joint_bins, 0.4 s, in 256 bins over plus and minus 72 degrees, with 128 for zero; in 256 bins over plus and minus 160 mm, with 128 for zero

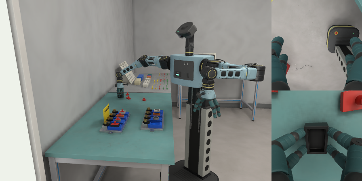R joints 65 95 -105 53 119 -61 -121, 226 -735 29, 0 0 -100, 32 95 0, 34, tips 19 -25 130, 19 25 131, -19 25 131, -19 -25 131. L joints 88 92 -83 119 -88 94 -63, 373 398 199, 0 0 -100, 0 -100 0, 112, tips 19 66 131, 19 -66 131, -19 -66 131, -19 66 131. Torso joints 766. Base. Camera 1345 1060 621, -57 -78 -25, -80 60 -3

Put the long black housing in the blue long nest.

135 153 152 180 99 108 140 43 128 128 128 128 128 128 128 128 128 128 128 128 128 128 128 128 128 128 128 255 128 128 128 128 128 128 128 128 128 128 128 128 128 128 128 128
